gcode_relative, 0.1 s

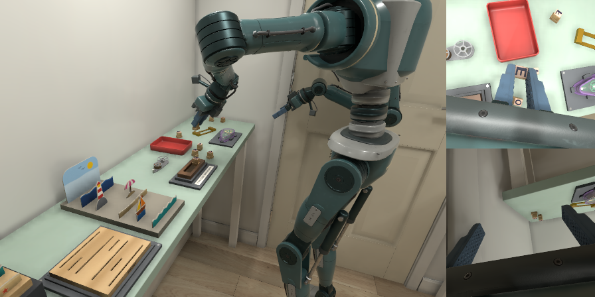R 389 -142 100, 72 18 -67, -29 96 -4, 110. L 436 325 132, 57 6 -82, 10 -99 0, 17. Base. Camera -246 914 438, 62 -67 -41, -71 -70 5

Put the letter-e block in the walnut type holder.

T2 G91 G1 X-2.8 Y12.9 Z1.2 A0.0 B0.1 C-5.5 S0.0
